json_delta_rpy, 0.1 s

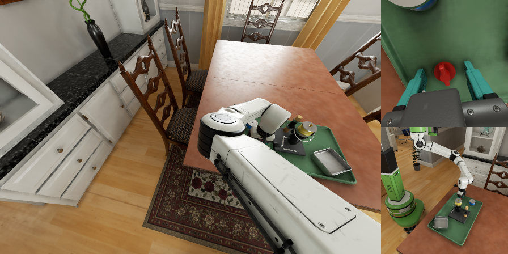R 785 -183 34, 0 0 -100, -38 -93 0, 70. Base. Camera 515 185 633, 58 -8 -81, -13 -99 0

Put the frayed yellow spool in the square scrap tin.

{"arm": {"position": {"x": 0.1, "y": 0.0, "z": 3.5}}}
